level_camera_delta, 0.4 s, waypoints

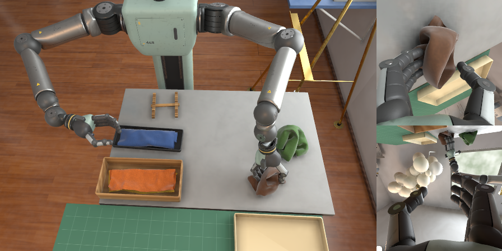R -310 870 528, 95 9 -30, 30 0 95, 45, tips 0 -32 145, 23 30 147, 0 30 147, -23 30 147. L 283 1031 420, 21 92 -33, 82 -35 -46, 66, tips 0 45 145, 23 -39 147, 0 -39 147, -23 -38 147. Base. Camera 1870, -3 84 54, 100 4 0

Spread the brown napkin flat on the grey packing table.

R500500500500500500499t500500500i500500500m500499500r500499500 L497502501500500500486t500493500i500508500m500508500r500508500
